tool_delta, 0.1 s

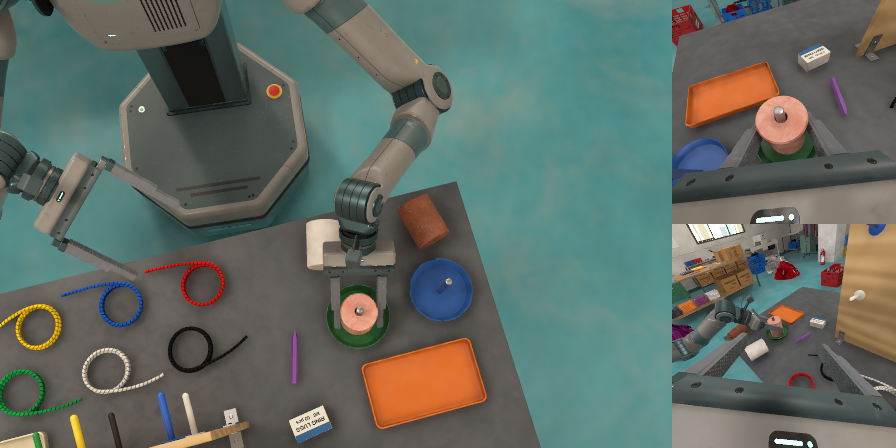R -297 1081 254, 82 43 -37, -53 32 -79, 128. L 50 1307 147, 2 70 -71, -100 0 -3, 69. Camera 1356, 1 97 25, 100 -1 0

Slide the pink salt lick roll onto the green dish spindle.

R500500500500500500500 L499500501500500500539
